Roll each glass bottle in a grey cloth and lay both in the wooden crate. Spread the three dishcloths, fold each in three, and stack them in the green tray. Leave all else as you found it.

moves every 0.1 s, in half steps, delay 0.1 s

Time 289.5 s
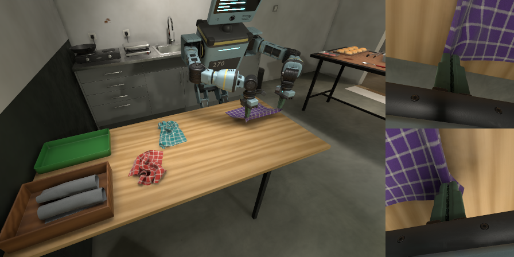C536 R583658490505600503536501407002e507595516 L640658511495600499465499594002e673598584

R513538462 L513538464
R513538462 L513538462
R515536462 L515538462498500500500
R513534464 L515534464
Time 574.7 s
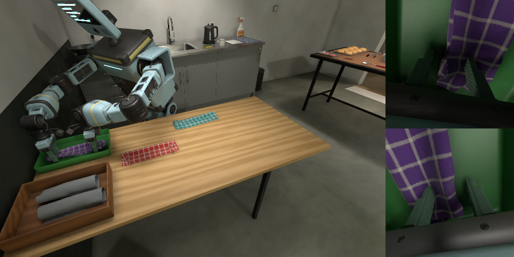C536 R322669424508600496537493407048e313600503 L364669441498600491463507593048e438599423

hold
L500500500
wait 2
R500476500 L500476500
R500450500 L500450500
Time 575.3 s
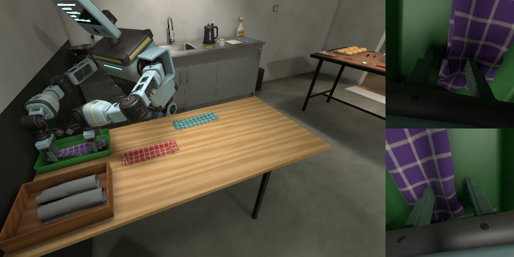C536 R322669424508600496537493407048e314600503 L364669440498600491463507593048e438598423

R499436504 L499436504
R498436508 L498436508
R496434509 L496434507
R496434509 L496436509
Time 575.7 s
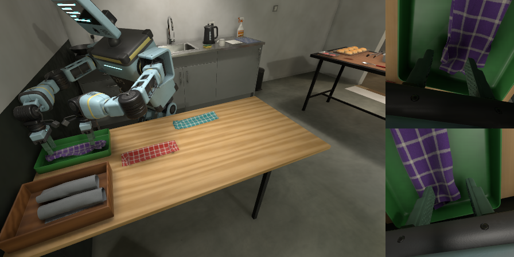C536 R321655425507600495537493407048e309594504 L364655441498600491463507593048e438593422

R498434508 L496436509
R498440508 L498440508
R499462506 L499462504
hold
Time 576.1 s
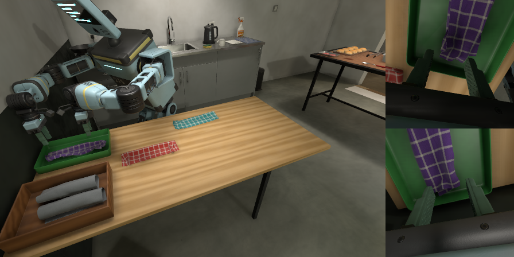C536 R321642427507600495537493407048e305587506 L363642443498600491463507593048e437586422

L500500500
hold
hold
B500500505
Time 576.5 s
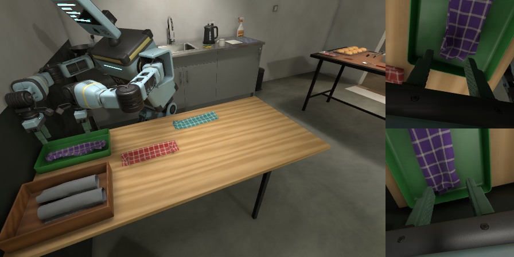C536 R321642427507600496537493407048e304586506 L363642443498600491463507593048e437586422

B500501514
B501501524
B501501533
B502502542
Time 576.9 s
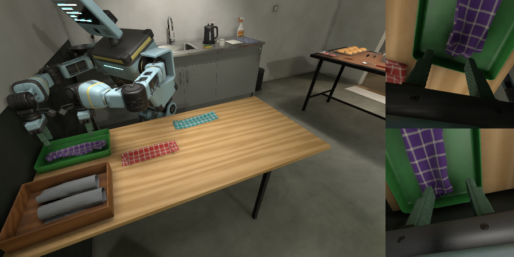C536 R329642421508600496543493410048e308586499 L370642440498600491457507590048e446586423

B502502550
B502503558
B502503565
B503503570
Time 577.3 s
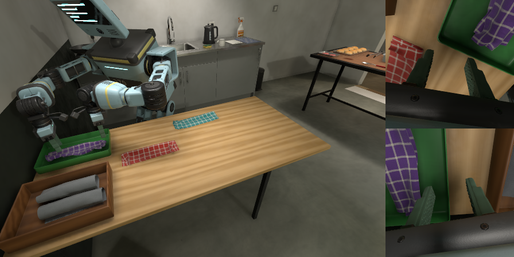C536 R349642410508600497555493417048e315586486 L387642435500600491445507583048e461586428

B503503574
B503503578
B502504580
B502504581
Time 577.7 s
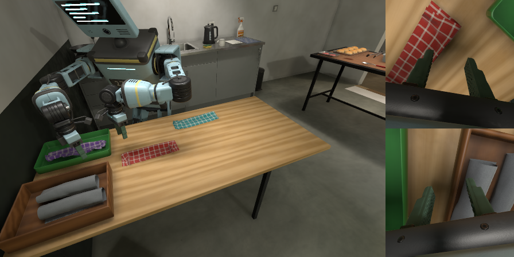C536 R383642399508600499573493432048e332586466 L415642431502600491427507568048e488586441

B503504581
B503503580
B503503577
B503503573
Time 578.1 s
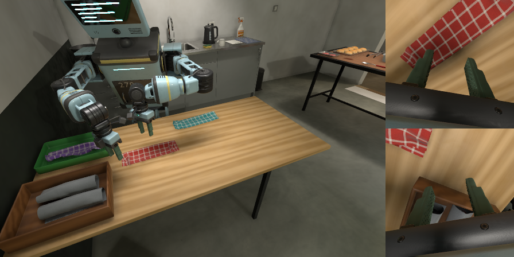C536 R422642395508600501587493451048e357586448 L445642435504600492413507549048e513586462

B502503568
B502503563
B502503556
B502502548
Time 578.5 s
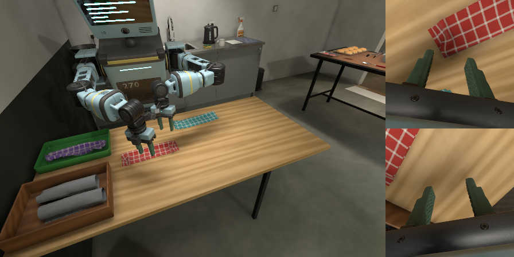C536 R453642400508600503595493470048e380586438 L468642443505600493405507530048e530586484

B501501539
B501501530
B501501521
B501501511
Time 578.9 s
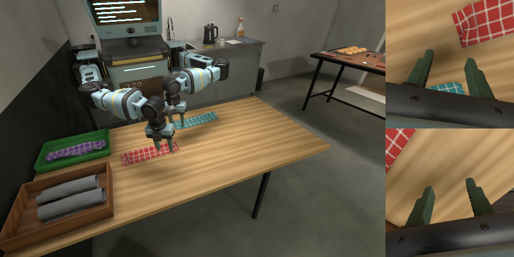C536 R470642405508600504598493480048e394586435 L480642449506600493402507520048e538586499

hold
hold
hold
hold
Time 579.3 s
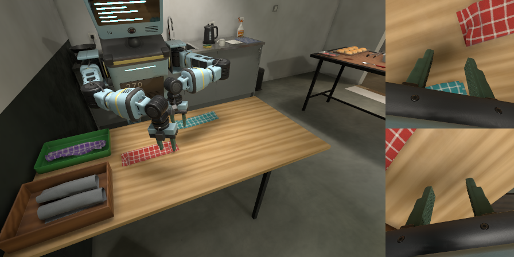C536 R472642405508600504598493481048e397586434 L481642450506600494402507519048e539586501

hold
R479504503500512502500 L497504497500512502500
R458508504501524502500 L491506494501524504500
R450510504501528502500 L490508491501528504500
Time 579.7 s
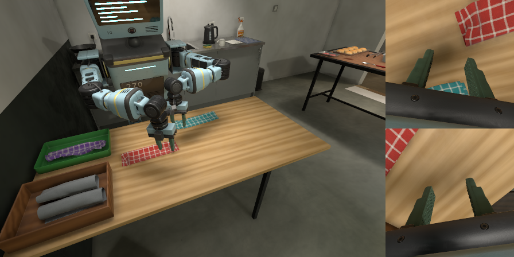C536 R469642406507600503597494476048e395586433 L481642450505600493403506525048e539586501

R451510507501528502500 L488508489501528504500
R453510509503528503500 L490510489501528504500
R451508509503526503500 L490508489501526502500
R451508509503526505500 L490508489501526502500
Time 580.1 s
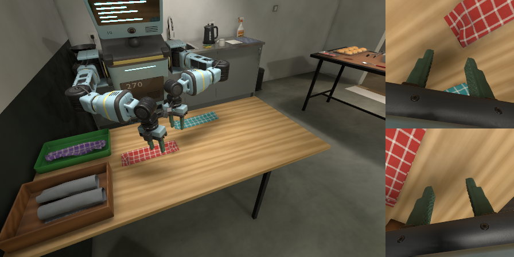C536 R458644407506600503590496456048e383587429 L478644447500600494410503544048e538587500

R453508509501526504500 L488508489501526504500
R456508512501526502500 L489508487501526504500
R456508512503526503500 L487508487501528502500
R454508512503528503500 L487508487501528502500
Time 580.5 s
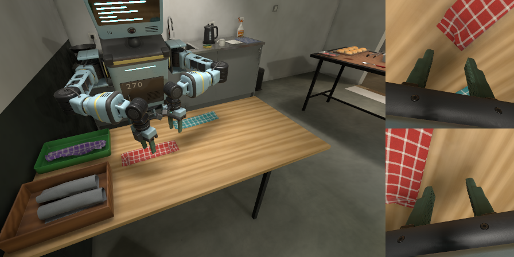C536 R448646410504600503579499439048e372588427 L476646445497600495421501561048e537589498

R456508514503528503500 L487508487503526503500
R457508516503526503500 L485508484503526503500
R457510516503526503500 L485508484501526502500
R459510515504526501500 L485508484501526502500
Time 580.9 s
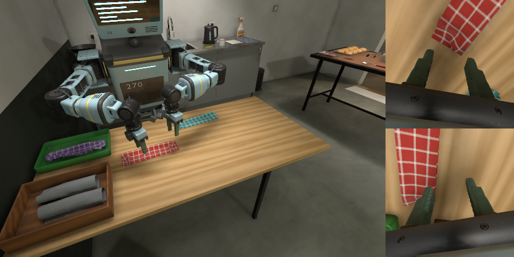C536 R439647413503600505565502424048e362589426 L473648442495600499435498576048e533590495

R459508515504526501495 L483508484501526502495
R461506517503526503500 L482508481503526503500
R460508519503526503500 L482508481503526503500
R462510520504526501500 L482508481501526502500
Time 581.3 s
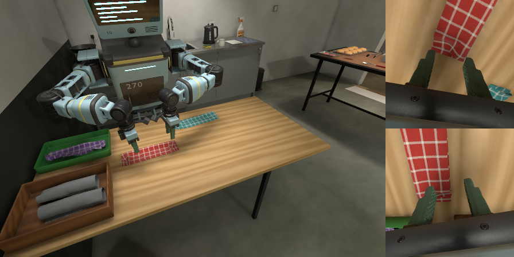C536 R430649416502600506549505413043e353591426 L469649438493600502451495587043e529591492

R465508516504524501500 L483506484502524500500
R479504511502516500500 L488504489502516500500
hold
R500500500
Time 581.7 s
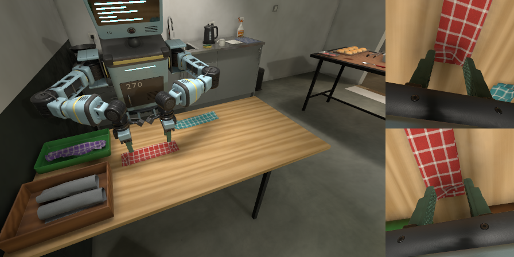C536 R424651419503600508536506407043e346592427 L466651435493600505464493593043e524592488

hold
R498504500 L500504500
R499522498 L500522498
R497544495500502502500 L499544494500502500500
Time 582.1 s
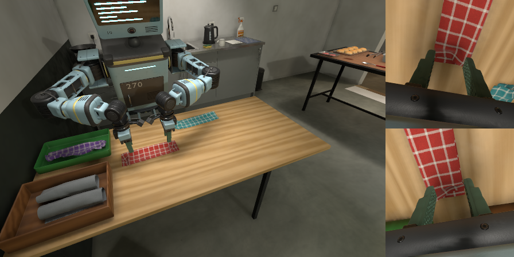C536 R424651419503600508536506407043e346592427 L466651435492600504464493593043e524592488

R497554495 L500554492
R497554495500502500500 L500554492500502500500e490520498
R495554497500502500500 L498552493
R495552497500502500500 L497552495500502500500
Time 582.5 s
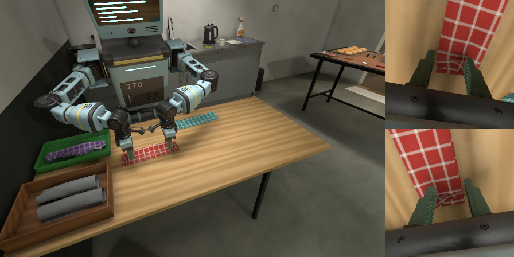C536 R423663418502600508534507406043e346597428 L466663433493600505466493594043e522597488

R499542498 L499544496
R500530498 L500530498
R500516500e502500500 L500514500
hold
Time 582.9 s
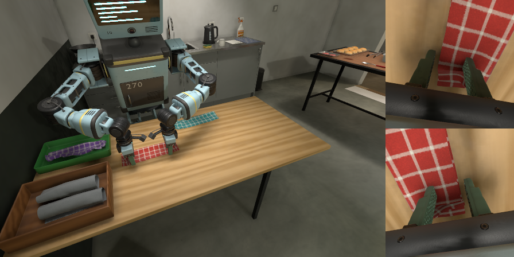C536 R423671418502600508534507406043e347601429 L466671433492600505466493594043e520602488

L500500500
hold
hold
R500500500 L500500500
R500504500 L500502500
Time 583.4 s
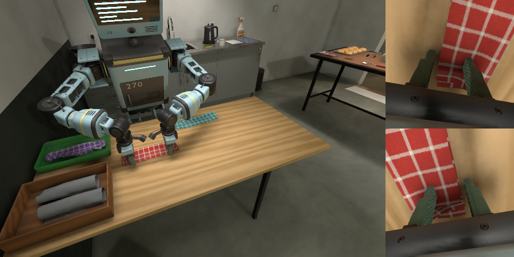C536 R423671418502600508534507406043e347600429 L466671433493600505466493594043e520602488

R500508500 L500506500
R500510500 L500508500
R500508500 L500510502
R500510502
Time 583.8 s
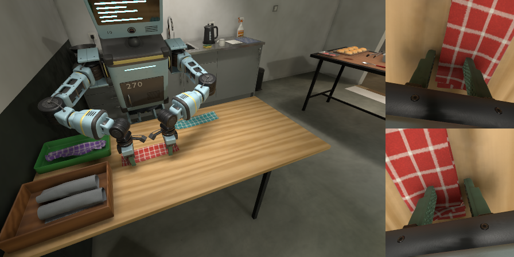C536 R423672418503600508534506406043e347601429 L466671433493600504466493594043e520602488

R500510502502500500493 L500510502500500500493
R499510504 L497508503
R498510508502500500492 L496508509504500501493
R497508512 L495508513
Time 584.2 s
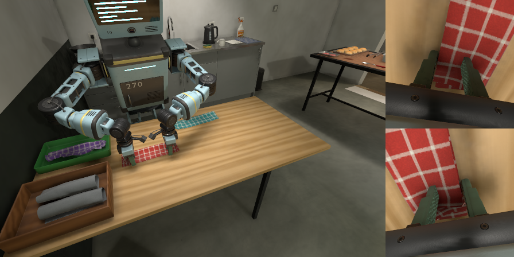C536 R423672418503600507534506406031e347601429 L466672433493600503466495594031e520602488

R495508511502500500492 L495508513501500502492
R495508511 L495506513
R496508507500502500494 L498508510502500500493
R496508509 L498508508
